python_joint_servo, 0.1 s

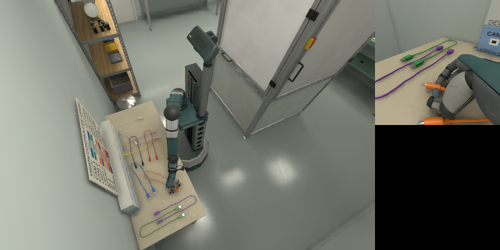R joints -62 53 108 -36 53, 324 573 10, -22 62 -75, 93 38 5, 2, tips 18 34 106, 19 57 107, 6 44 65. Torso joints 621. Base. Camera 372 842 1283, -23 -49 -84, -91 41 1
arm.servo_j([-1.081, 0.933, 1.886, -0.636, 0.929])
arm.gripper.move(0.002)
arm.move_thumb(0.018, 0.034, 0.106)
arm.move_index(0.019, 0.057, 0.107)
arm.move_middle(0.006, 0.044, 0.065)
torso.move(0.621)
base.move(0.000, 0.000, 0.000)

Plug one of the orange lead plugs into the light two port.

arm.servo_j([-1.082, 0.902, 1.898, -0.618, 0.929])
arm.gripper.move(0.000)
arm.move_thumb(0.018, 0.038, 0.104)
arm.move_index(0.019, 0.053, 0.105)
arm.move_middle(0.006, 0.045, 0.064)
